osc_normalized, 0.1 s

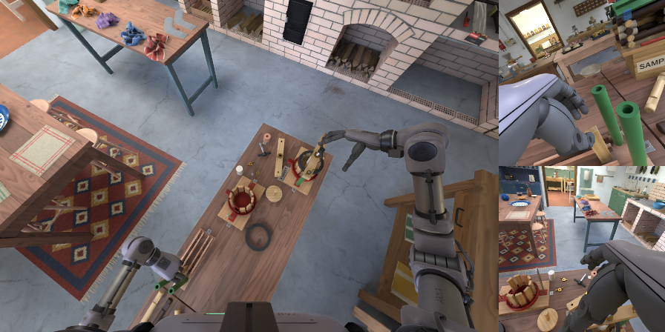R 461 -292 459, -26 42 -87, 86 52 0, 96, tips 15 -12 123, 26 105 124, 5 106 125, -16 106 122, -40 102 103. L 40 317 146, -32 -7 -95, 42 88 -21, 30, tips 14 -24 124, 22 -69 125, 5 -69 125, -11 -40 66, -27 -38 59. Base. Head 0 69. Camera 216 0 981, 36 0 -93, 0 -100 0

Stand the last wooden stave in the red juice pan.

[0.000, 0.000, 0.000, 0.000, 0.000, 0.000, -1.00, 0.000, 0.000, 0.000, 0.000, 0.000, 0.000, 0.000, 0.000, 0.000, 0.000, 0.000, 0.000, 0.000, 0.000, 0.000, -0.002, 0.000, -0.004, 0.000, 0.000, 0.000, 0.39, 0.000, 0.000, 0.000, 0.000, 0.000, 0.000, 0.000, 0.000, 0.000, 0.000, 0.000, 0.000, 0.000, 0.000, 0.000, 0.000, 0.000, 0.000, 0.000, 0.000]
